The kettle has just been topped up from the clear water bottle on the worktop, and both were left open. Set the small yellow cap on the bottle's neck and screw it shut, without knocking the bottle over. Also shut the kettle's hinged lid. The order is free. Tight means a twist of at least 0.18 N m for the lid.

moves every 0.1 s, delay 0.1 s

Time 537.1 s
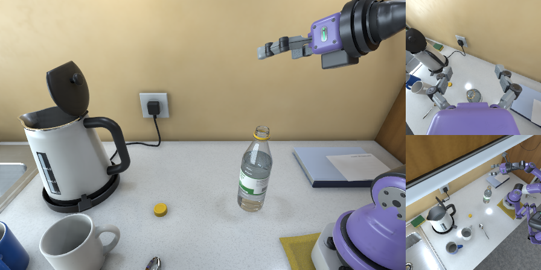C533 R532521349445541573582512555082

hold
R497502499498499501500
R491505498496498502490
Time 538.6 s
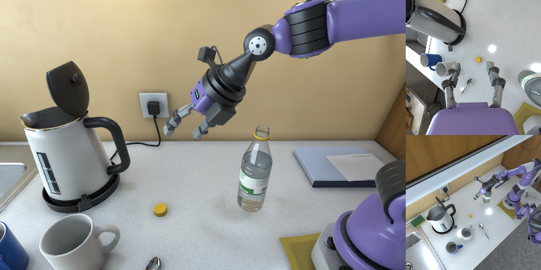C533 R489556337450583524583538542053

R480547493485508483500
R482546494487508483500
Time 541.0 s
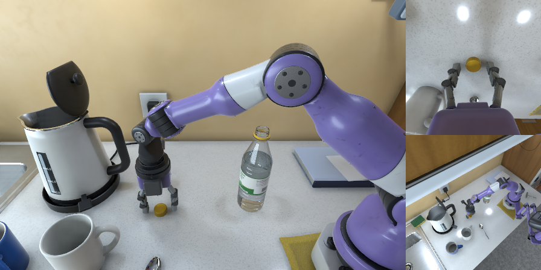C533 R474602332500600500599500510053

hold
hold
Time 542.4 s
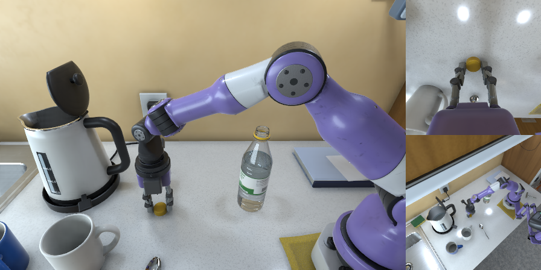C533 R474600332500600500599500510030

R510464501502497505500
R519455503504494509500
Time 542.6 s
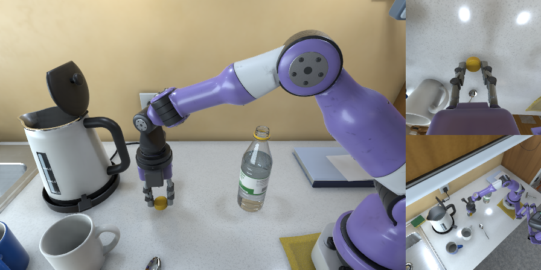C533 R476591333496600501599504512030

R526449504506492512500
R530446504507491512500
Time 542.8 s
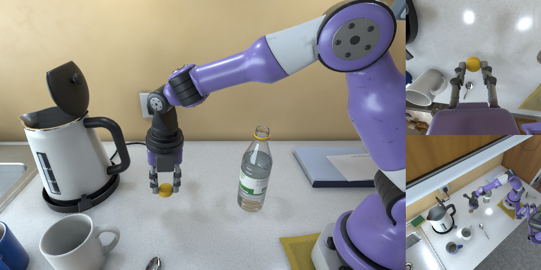C533 R480583333488599504598511517030

R531445504508491512500
R531445504510492511500
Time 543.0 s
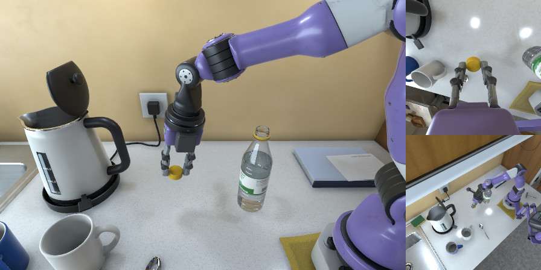C533 R487571334478597509595519525030

R533446504510493510500
R537449505509494507500
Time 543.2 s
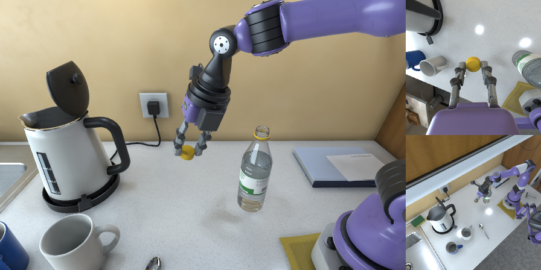C533 R494559335469594515591526532030

R541454506508497503500
R548468506503502495500
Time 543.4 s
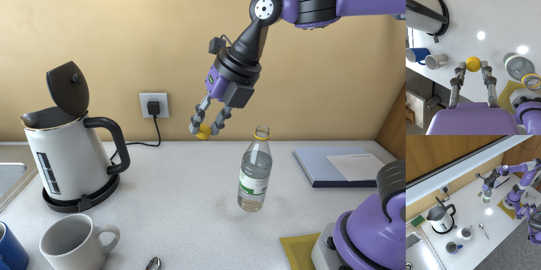C533 R505545336463591521588528538030

R552483506497507489500
R546496505492509487500
